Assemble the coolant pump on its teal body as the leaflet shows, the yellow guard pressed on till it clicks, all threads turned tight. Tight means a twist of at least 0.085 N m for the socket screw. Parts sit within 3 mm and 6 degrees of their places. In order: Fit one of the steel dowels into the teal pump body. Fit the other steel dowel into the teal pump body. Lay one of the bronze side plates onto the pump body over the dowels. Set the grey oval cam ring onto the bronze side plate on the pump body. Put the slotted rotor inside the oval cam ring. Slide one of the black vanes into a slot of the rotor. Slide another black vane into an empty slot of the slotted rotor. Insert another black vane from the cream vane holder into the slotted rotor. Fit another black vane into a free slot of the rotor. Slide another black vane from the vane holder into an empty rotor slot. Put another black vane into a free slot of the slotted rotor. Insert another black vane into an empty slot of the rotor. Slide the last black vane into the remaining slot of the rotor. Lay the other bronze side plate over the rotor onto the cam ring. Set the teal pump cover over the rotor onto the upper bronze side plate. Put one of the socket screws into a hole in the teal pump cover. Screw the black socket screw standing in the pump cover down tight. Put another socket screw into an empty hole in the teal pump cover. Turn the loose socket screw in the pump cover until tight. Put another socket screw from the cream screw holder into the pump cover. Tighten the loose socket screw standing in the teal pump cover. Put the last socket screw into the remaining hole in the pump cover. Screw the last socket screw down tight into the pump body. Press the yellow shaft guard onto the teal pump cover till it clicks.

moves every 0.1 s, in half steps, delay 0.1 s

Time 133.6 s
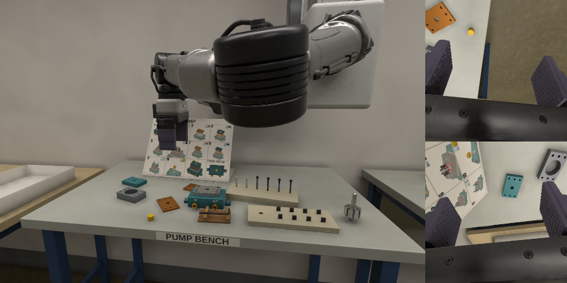C512 R456526479500600500485500401094e509511533 L475533387500600500485500401094e513497316

hold
R500496500 L500498500
R500490500e500490500 L500490500e500490500
R500478500e500478500 L500478500e500478500
R500468500e500466500 L500466500e500466500
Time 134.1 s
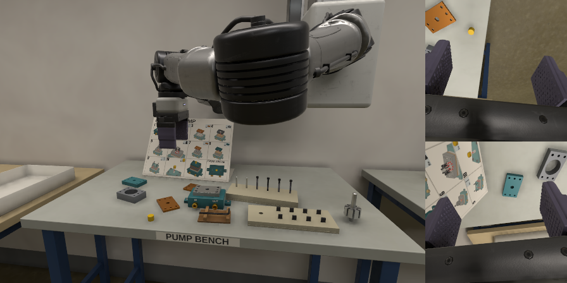C512 R457524479500600500485500401094e509509533 L475531387500600500485500401094e513495316

R500460500e500460500 L500460500e500460500
R500450500e498454500 L500450500e500456500
R500448498e499454498 L500450500e498454500
R500452500e498456500 L500452500e498454500
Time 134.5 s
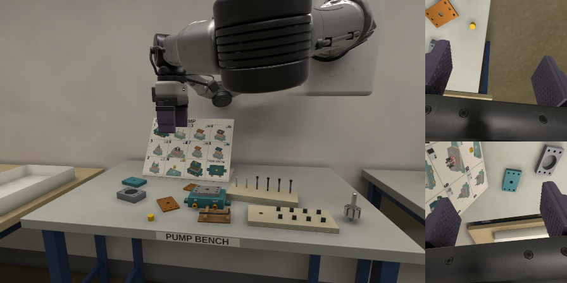C512 R457513479500600500485500401094e509499533 L475521387500600500485500401094e513485316

R500460500e500460500 L500460500e500460500
R500462500e500460500 L500460500e500462500
R500462500e500460500 L500462500e500462500
R500460500e500460500 L500460500e500460500
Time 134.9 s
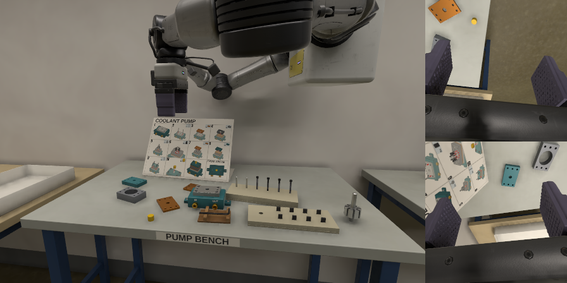C512 R457505479500600500485500401094e509490533 L475512387500600500485500401094e513477316

R500460500e500460500 L500462500e500460500
R500462500e500462500 L500462500e500460500
R500464500e500462500 L500462500e500462500
R500462500e500462500 L500460500e500462500
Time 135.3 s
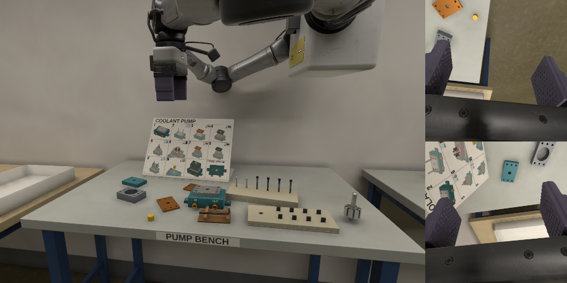C512 R457496479500600500485500401094e509482533 L475503387500600500485500401094e513468316

R500462500e500462500 L500462500e500462500
R500460500e500462500 L500462500e500462500
R500462500e500462500 L500464500e500462500
R500464500e500462500 L500464500e500462500
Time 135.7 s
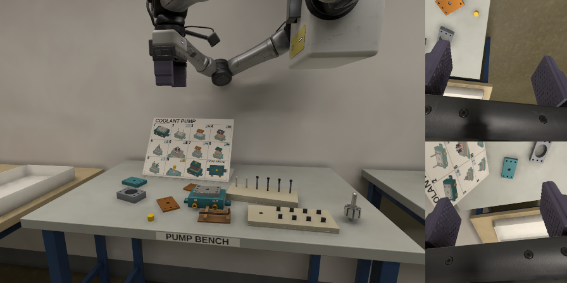C512 R457488479500600500485500401094e509474533 L475495387500600500485500401094e513460316

R500462500e500462500 L500462500e500462500
R500460500e500462500 L500460500e500462500
R498462500e500462498 L500462500e500462500
R500464500e500462500 L500462500e500462500
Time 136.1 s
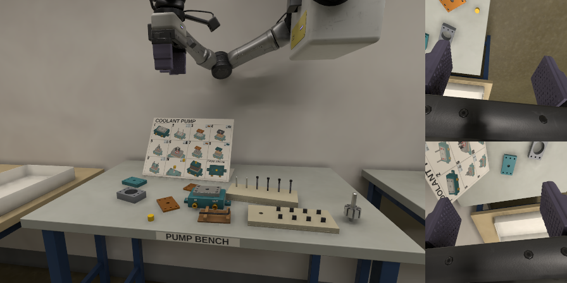C512 R456479479500600500485500401094e509465533 L475487387500600500485500401094e513451316

R500466500e502464500 L500466500e500464500
R500472500e504466501 L500474500e502466500
R500484500e504476501 L500484500e502476500
L500494500
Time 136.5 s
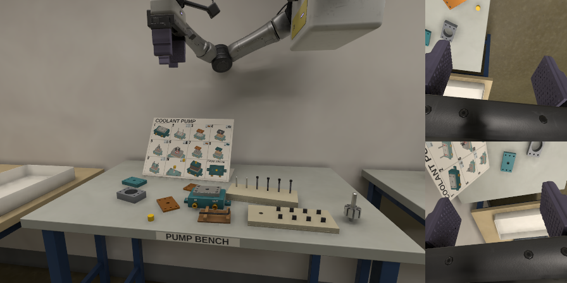C512 R456474479500600500485500401094e509458533 L475481387500600500485500401094e513444316

hold
hold
hold
hold
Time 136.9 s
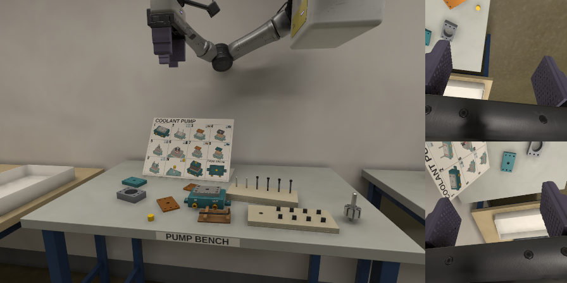C512 R456474479500600500485500401094e509458533 L475481387500600500485500401094e513445316

hold
B501500504
B504500511
B506500518
B508500525
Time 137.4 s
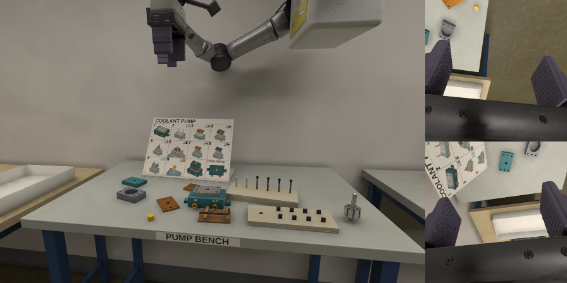C512 R454474475500600500488500401094e505458531 L475481384500600500488500401094e516445314

B511500531
B514499537
B516498544
B518498550
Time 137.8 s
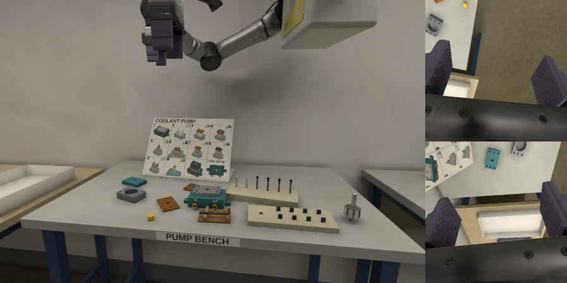C512 R446474461500600500499500400094e491458522 L477481373500600500499500400094e524445307

B521498555
B523496560
R500498500 B525494564
B527493568
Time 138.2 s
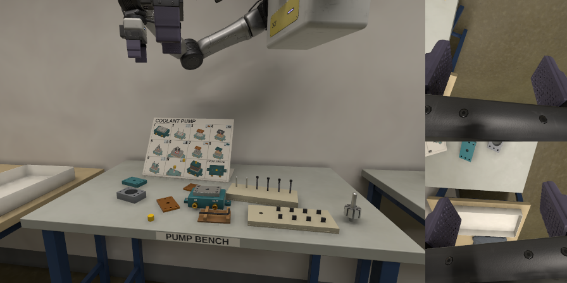C512 R435474438500600500517500401094e468458506 L481481357500600500517500401094e540445300

B530491573
B531488577
B532485579
B532483581
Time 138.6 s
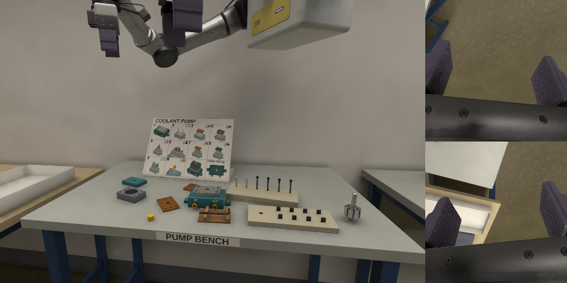C512 R426474409500600500539500408094e443458482 L489481340500600500539500408094e559445298

B532481583
B532478584
B531475585
B529474586
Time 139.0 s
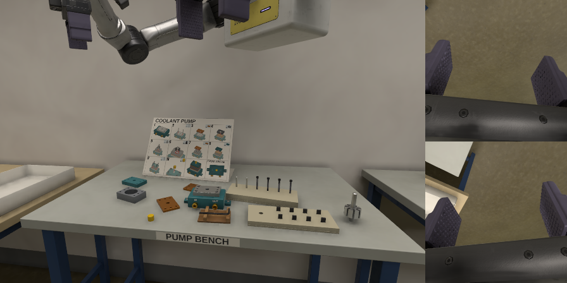C512 R423474378500600500561500421094e421458454 L501481328500600500561500421094e580445305

B527473585
B525471584
B522470582
B519470580
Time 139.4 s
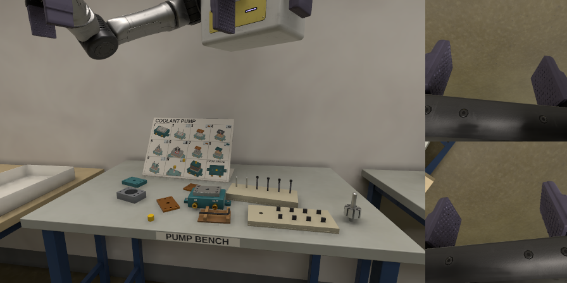C512 R428474353500600500579500438094e407458425 L517481324500600500579500438094e598445321

B517471578
B514472575
B511473571
B509475567
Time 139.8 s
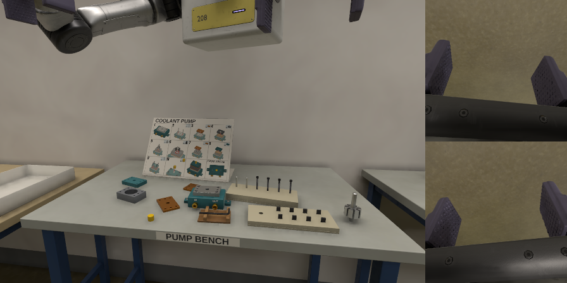C512 R439474335500600500591500458094e403458401 L532481327500600500591500458094e612444343

B507477562
B505479557
B504481552
B503483547
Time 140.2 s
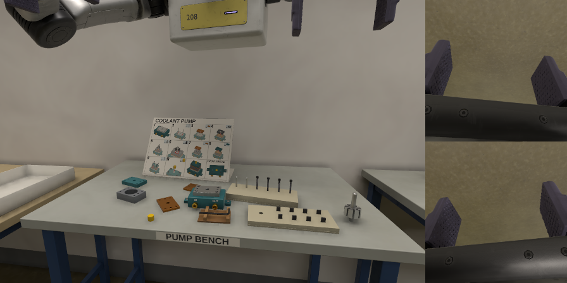C512 R451474325500600500597500474094e404458384 L544481333500600500597500474094e620445363

B502486541
B501488535
B500491528
B500493521
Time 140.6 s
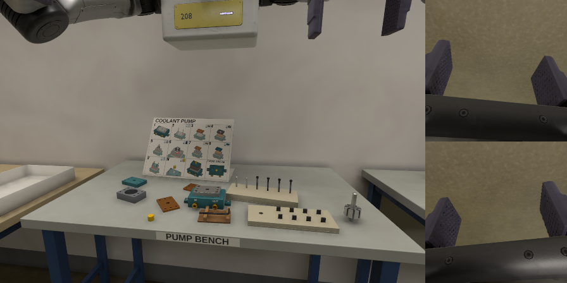C512 R460474321500600500599500485094e407458374 L552481339500600500599500485094e624444377

B500495514
B500497508
hold
hold
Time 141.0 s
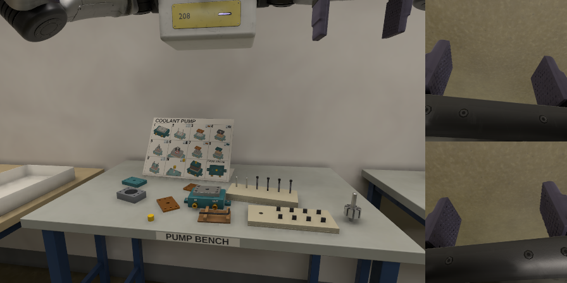C512 R463474320500600500599500488094e408458372 L554481341500600500599500488094e625445381

hold
hold
R495516521500492500478e475498509 L496522516500510500460
R489532547500484500500e446494520 L490544535500520500460
R481550570500480500500e428488528 L483564555500524500460
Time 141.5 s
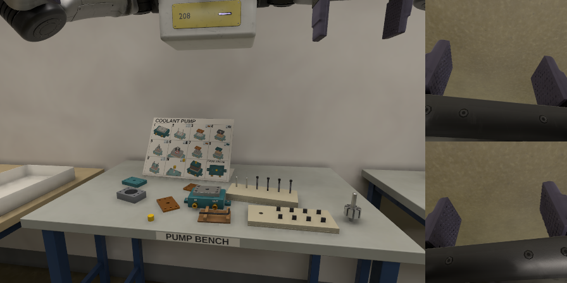C512 R462476323500600500600500492094e402458374 L553484343500600500598500483094e625446382

R481556580500480500500e420484534 L480570565500524500500
R479562589500480500500e422476535 L480574573500524500460
R478562591502480500500e431488539 L478576575500522500460
R478562591502480499500e444508544 L478574577500522500460
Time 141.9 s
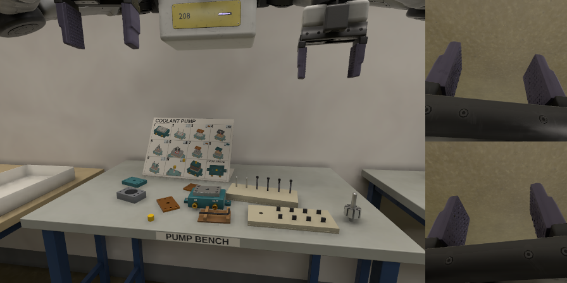C512 R458488341499600499600501507072e386455382 L549499357500600500594500465064e626453386

R480562592502480499500 L477570579500524500460
R479562589500480500500 L477570581502524500467
R479560589500480500500 L477568579502524500500
R478560591502480500500 L477568579500524500500
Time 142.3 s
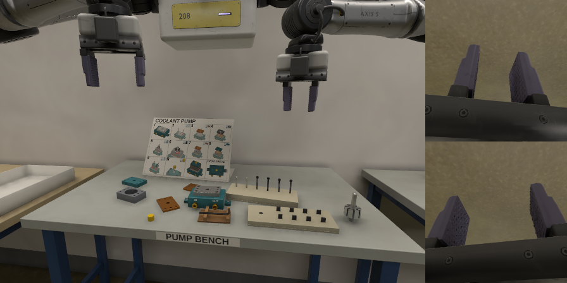C512 R454501360500600499598500522072e377460393 L544515374500600500586500450028e624462390

R478560591502480500500 L477568581500524500500
R479560589500480500500 L476566583500522500500
R481560590500480500500 L476566583500522500500
R480558592500480500500 L476564585500524500500
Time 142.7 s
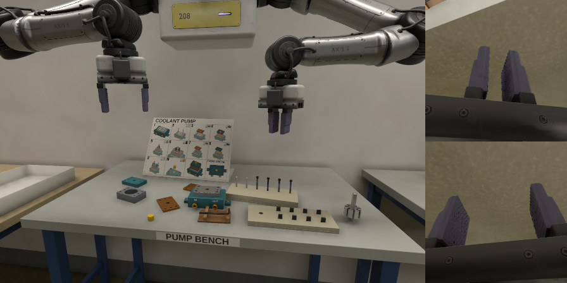C512 R449514380500600500593500536072e370466405 L539529392500600500576500435018e619473396

R478558591500480500500 L476562585500524500500e474548523
R478558591500480500500 L476562585500524500500e470546522
R481556590500480500500 L476562583500524500500
R480556592502480500500 L476562585500524500500
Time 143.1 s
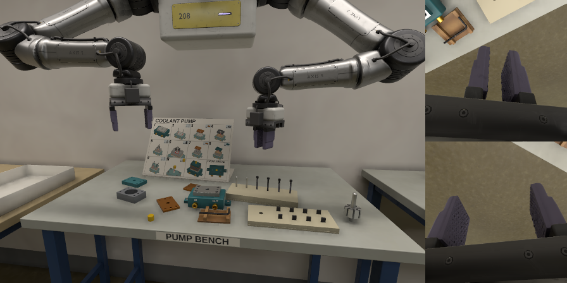C512 R445527400500600499587500550072e365469418 L534543410500600500563500423018e613484401

R478556593502480500500 L475560587502522500500
R478556593500480500500 L475558587502522500500
R478554593500480500500 L475558587500524500500e460546531
R478554593500480500500 L475558589500524500500e456544531
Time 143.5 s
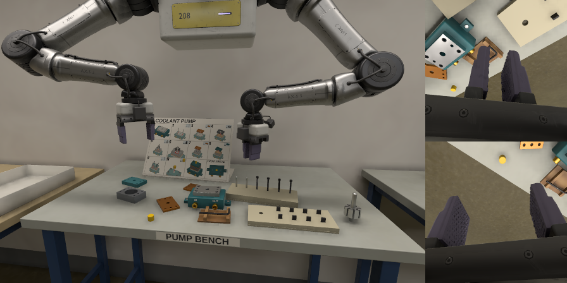C512 R441539420500600500578500562072e362472431 L529556429500600500549500413018e605494409

R478554591500480500500 L473558586500524502500e455542534
R480552594500480498500 L476558585500522500500e454538536
R479552596500480498500 L480556577500522500500e453534534
R477552595500480500500 L482548559500524500500
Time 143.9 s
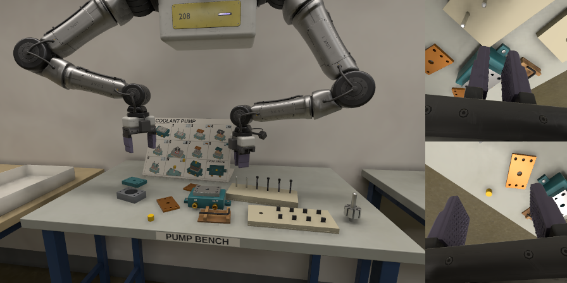C512 R436551440500600500568500573072e360473441 L524569447500600500533500406018e594503416

R478550593500480500500 L489538537500522500500
R478550591500480500500 L496522518502514500500
R480548586500480500500
R486542567500480500500
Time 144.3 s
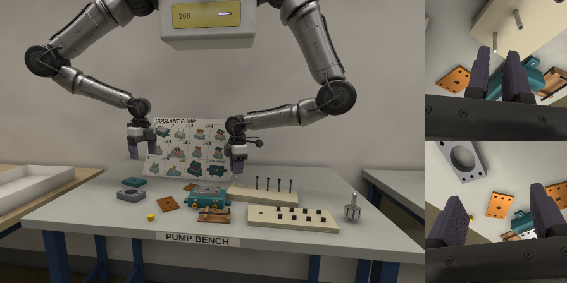C512 R431562461500600500556500583072e361475450 L522576455500600500520500402018e590505418

R491534545502482500500e511516505
R494520523502488500500
R499506506500496500500
hold
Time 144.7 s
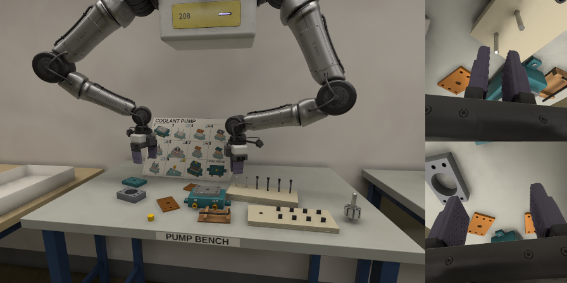C512 R430568469500600500546500589072e363478451 L522576454500600500520500402018e590505418

R500500500
L500502500
L500514500
L500528500
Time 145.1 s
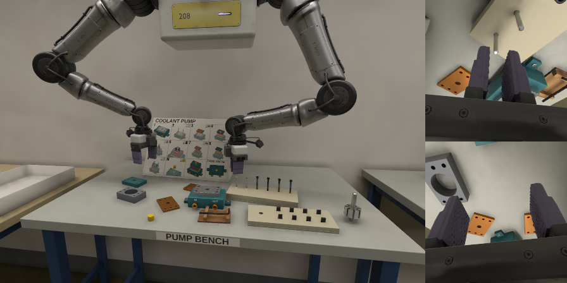C512 R430568469500600500547500588072e363478451 L522577454500600500520500402018e590505418

L500536500
L500534500
L500526500
L500516502
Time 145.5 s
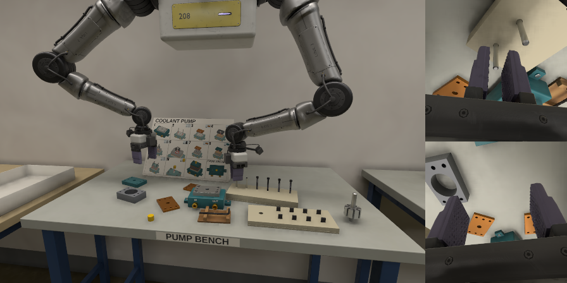C512 R429568469500600500547500588072e363478451 L522584454500600500520500402018e588506419

L500508502
hold
hold
L500500500500500500482
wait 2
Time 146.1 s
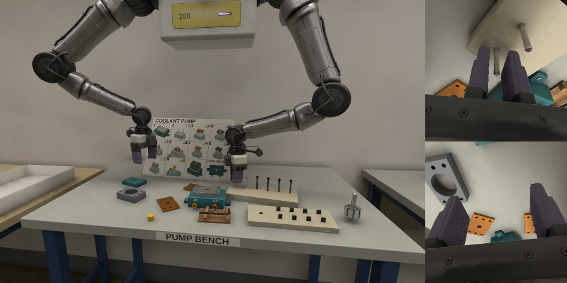C512 R430568469500600500547500588072e363478451 L522585455500600500520500402017e588506420

hold
hold
hold
hold
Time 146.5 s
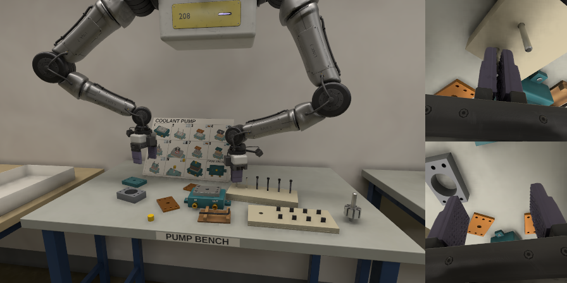C512 R430568469500600500547500588072e363478451 L521585455500600500520500402005e588506420

hold
L500488500
L500474500
L500464500e509494490
L497458495e507494487
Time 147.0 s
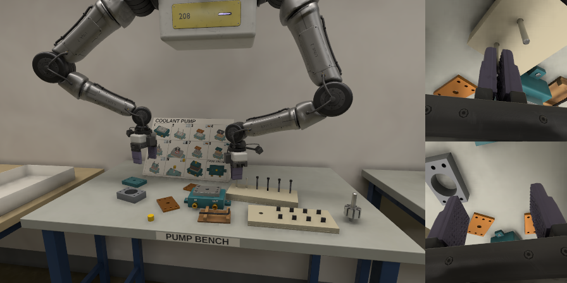C512 R430568469500600500547500588072e363478451 L521581455500600500520500402005e589506419

L483456477498502500500e499496479
L467458459498504500500e485498468
L450466441500506500500
L442476431500506500500
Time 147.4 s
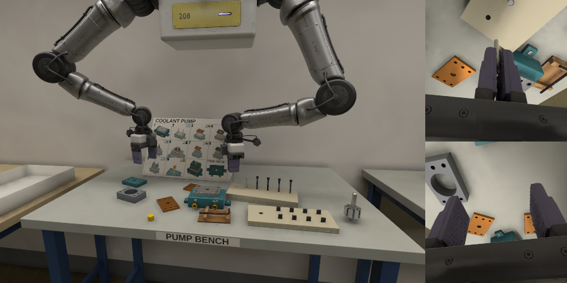C512 R430568469500600500547500588072e363478451 L515572447500600500518500402005e586505412

L442486431500506500500
L447492436500506500500
L460504451500506500500
L473512467500506500500
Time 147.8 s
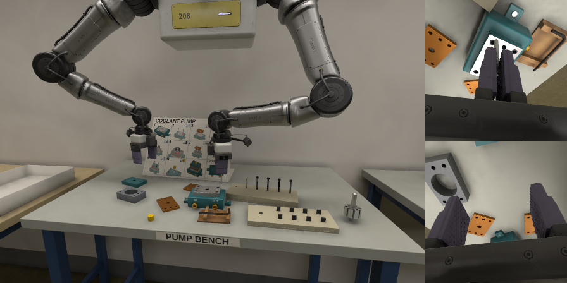C512 R429568469500600500547500588072e363478451 L504570433500600500513500401005e578505405

L487510485
L495504495
hold
hold
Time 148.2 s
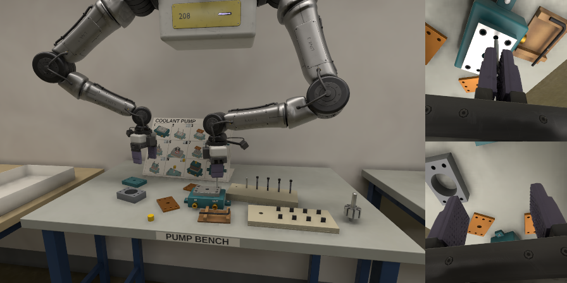C512 R430568469500600500547500588072e363478451 L502572432500600500512500401005e576505404

L501504502
L501508502
L500512500e495500495
L500514500
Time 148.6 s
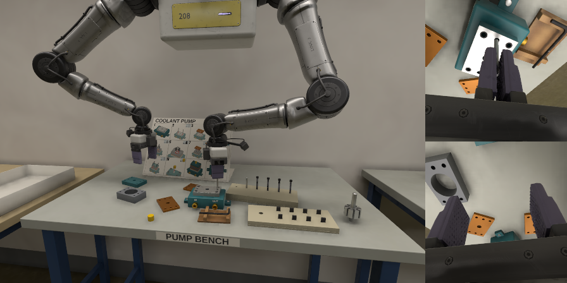C512 R430568469500600500547500588072e363478451 L502573432500600500512500401005e576505404

L500518498
L500518502
L500512500
hold
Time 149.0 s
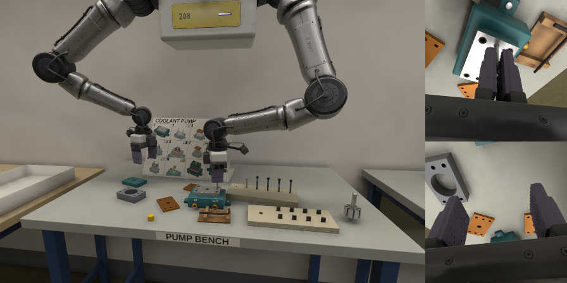C512 R429568469500600500547500588072e363478451 L502577432500600500512500401005e575506404

hold
L500500500500500500513
hold
hold
hold
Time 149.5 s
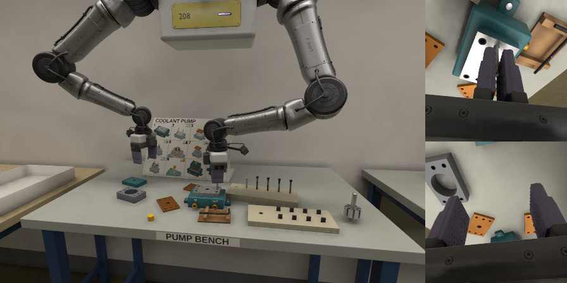C512 R430568469500600500547500588072e363478451 L502577432500600500512500401016e575506404

hold
hold
hold
hold
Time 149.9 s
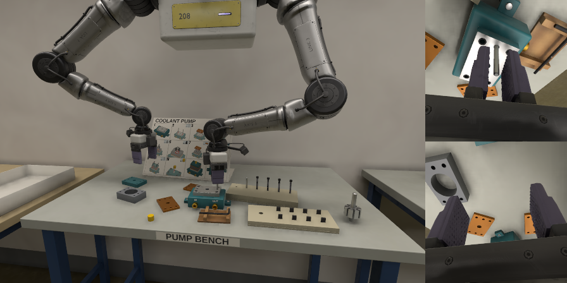C512 R430568469500600500547500588072e363478451 L502577432500600500512500401018e575506404

L500488500
L500476500
L500466500
L505464503500502500500
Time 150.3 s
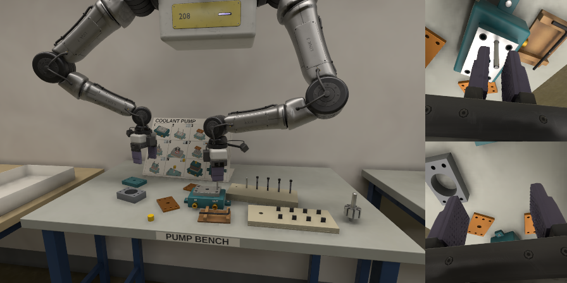C512 R430568469500600500547500588072e363478451 L502572432500600500512500401018e576505404

L530472520500506500500
L556486540500508500500
L577504555500510500500e554488517
L583518559500512500500
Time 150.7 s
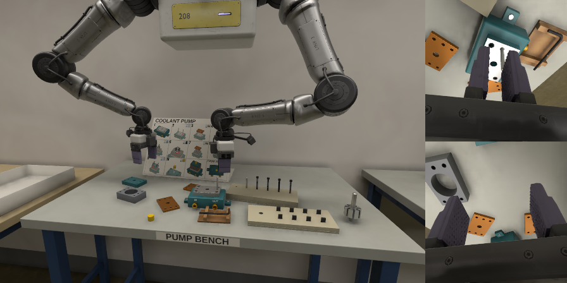C512 R430568469500600500547500588072e363478451 L513569439500600500506500400018e585503405

L583526557500512500500
L577530555500510500500
L560532543500510500500
L537530525500510500500
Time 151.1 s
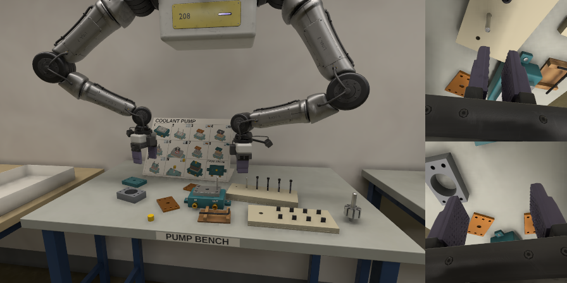C512 R430568469500600500547500588072e363478451 L529575450500600500498500400018e595501411

L516520510500508500500
hold
hold
hold
hold
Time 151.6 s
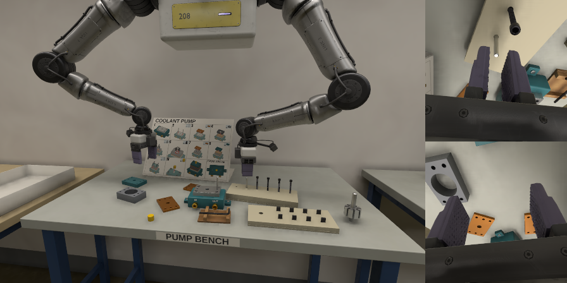C512 R429568469500600500547500588072e363478451 L531578452500600500494500400018e596501412

L500524500
L500546500
L500540502e484508500
L500520502
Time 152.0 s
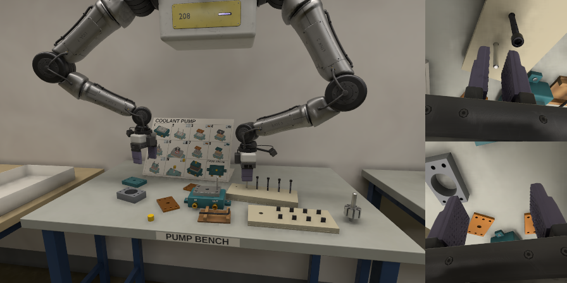C512 R429568469500600500547500588072e363478451 L531584452500600500495500400018e593502413

L500508498
hold
hold
L500500500500500500482
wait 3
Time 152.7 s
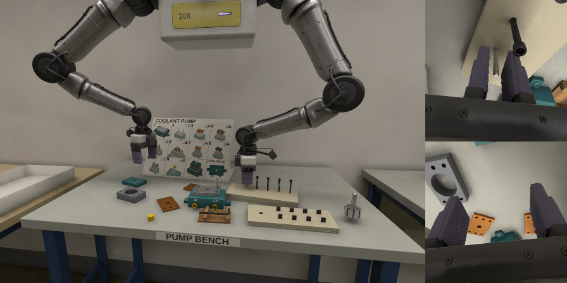C512 R430568469500600500547500588072e363478451 L531585452500600500495500400018e593502412

hold
hold
hold
hold
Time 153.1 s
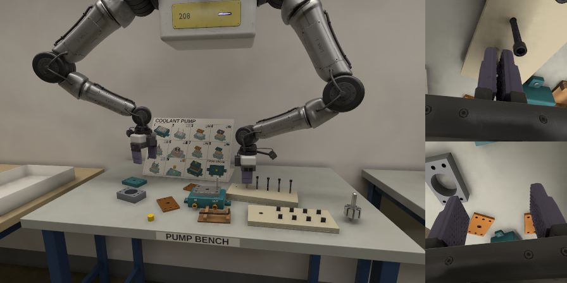C512 R430568469500600500547500588072e363478451 L531585452500600500495500400005e593502412

hold
hold
L500488500
L500474500
L500464500
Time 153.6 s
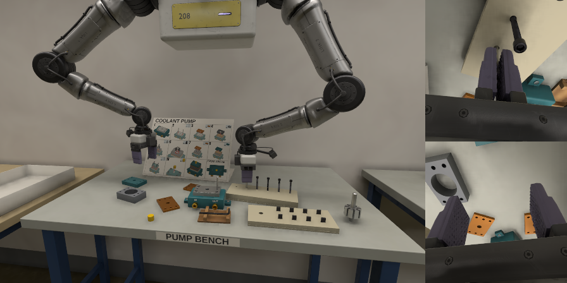C512 R429568469500600500547500588072e363478451 L531583452500600500495500400005e594502412

L494458499
L466458488500502500500
L434462474500504500500
L410470464500504500500e433518470
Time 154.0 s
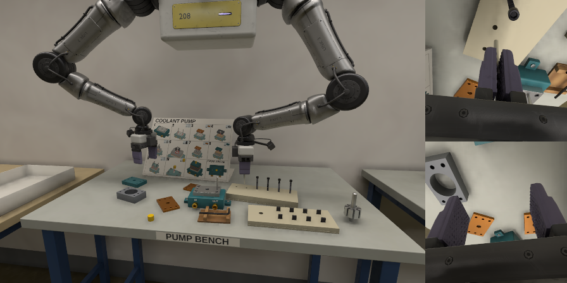C512 R430568469500600500547500588072e363478451 L524574449500600500493500400005e591502410

L400478462500504500500e419520468
L396484461500506500500e414520473
L396488463e413516477
L398492461500504500500
